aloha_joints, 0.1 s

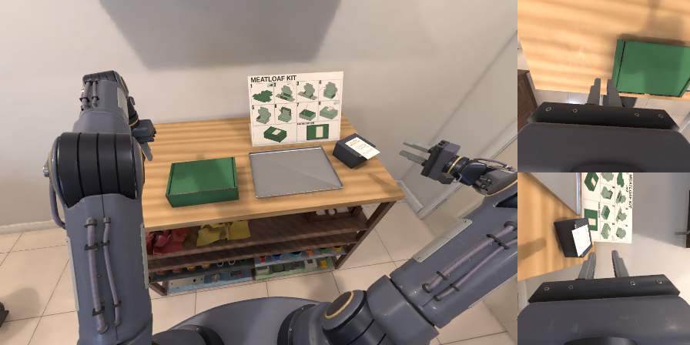R joints 58 35 -3 68 -105 -80 -29, 508 -580 170, 88 44 -17, 16 8 98, 30. L joints -29 46 -61 59 20 85 -19, 574 274 182, 3 0 -100, 1 -100 0, 12. Torso joints 470. Base. Head -8 47. Camera 52 -13 624, 67 -9 -73, -14 -99 0
[-0.506, 0.799, -1.058, 1.024, 0.355, 1.490, -0.327, 0.10, 1.010, 0.605, -0.060, 1.188, -1.826, -1.388, -0.506, 0.27, 0.470, 0.000, 0.000, 0.000, -0.140, 0.821]

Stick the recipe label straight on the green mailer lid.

[-0.506, 0.799, -1.058, 1.023, 0.355, 1.491, -0.327, 0.10, 1.001, 0.677, -0.056, 1.189, -1.807, -1.358, -0.574, 0.27, 0.470, 0.000, 0.000, 0.000, -0.140, 0.821]
